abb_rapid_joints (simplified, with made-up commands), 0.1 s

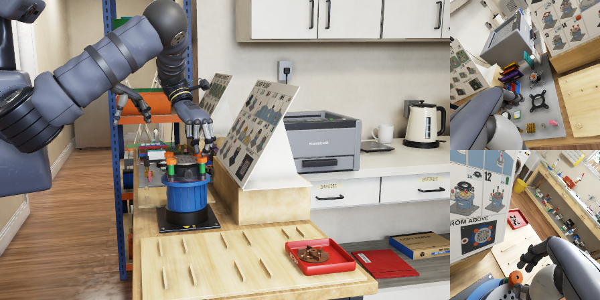R joints 126 12 -124 98 106 -100 152, 498 -132 209, 1 -4 -100, 13 -99 4, 23, tips 15 27 124, 25 63 125, 6 67 125, -10 43 56, -22 42 50. L joints 65 71 -41 126 70 -91 47, 472 305 240, 0 0 -100, -100 0 0, 96, tips 15 12 123, 21 -106 124, 4 -106 125, -13 -107 122, -28 -104 102. Torso joints 635. Base. Camera -62 -1149 446, 52 83 -20, 85 -53 -1
T_ROB_R: MoveAbsJ [126.4,12.1,-124.1,97.7,106.2,-99.6,151.7], v10, fine, tool0;
T_ROB_R: g_MoveTo 23.0;
T_ROB_R: Set_thumb [14.7,27.4,124.3];
T_ROB_R: Set_index [24.5,63.4,125.2];
T_ROB_R: Set_middle [5.7,67.3,125.4];
T_ROB_R: Set_ring [-10.4,43.2,56.0];
T_ROB_R: Set_little [-22.0,42.0,50.4];
T_ROB_L: MoveAbsJ [65.4,70.9,-40.8,125.8,70.1,-91.2,46.6], v10, fine, tool0;
T_ROB_L: g_MoveTo 96.0;
T_ROB_L: Set_thumb [15.1,12.0,123.1];
T_ROB_L: Set_index [21.1,-105.7,124.2];
T_ROB_L: Set_middle [4.0,-106.2,125.3];
T_ROB_L: Set_ring [-12.5,-106.9,121.5];
T_ROB_L: Set_little [-28.1,-104.4,102.2];
Set_torso [635.1];
Set_base [0.0,0.0,0.0];

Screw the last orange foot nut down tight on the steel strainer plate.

T_ROB_R: MoveAbsJ [129.3,14.5,-122.2,101.1,104.0,-99.1,145.9], v150, fine, tool0;
T_ROB_R: g_MoveTo 40.3;
T_ROB_R: Set_thumb [14.7,18.3,124.5];
T_ROB_R: Set_index [24.1,75.0,125.3];
T_ROB_R: Set_middle [5.7,76.4,125.5];
T_ROB_R: Set_ring [-10.4,41.7,60.0];
T_ROB_R: Set_little [-21.5,40.4,53.4];
T_ROB_L: MoveAbsJ [65.4,70.8,-40.8,125.9,70.1,-91.3,46.6], v10, fine, tool0;
Set_base [0.2,0.0,0.0];
